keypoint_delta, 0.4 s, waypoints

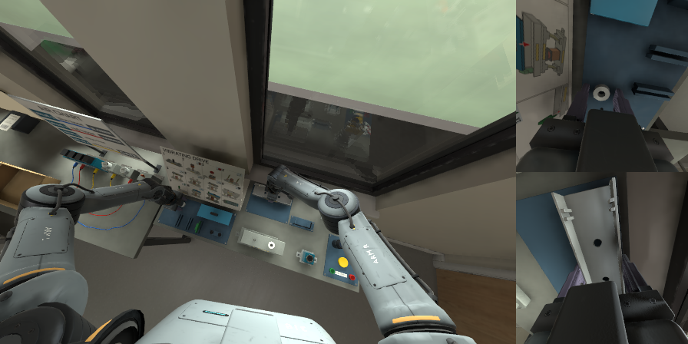R 81 940 230, 0 100 0, 29 0 96, 66. L -422 951 179, 0 100 0, -28 0 -96, 46. Base. Head 8 69. Camera 966, 0 93 36, 100 0 0

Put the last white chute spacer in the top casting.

R500500500503500509497500490 L501500500510500538487500462 B500500500
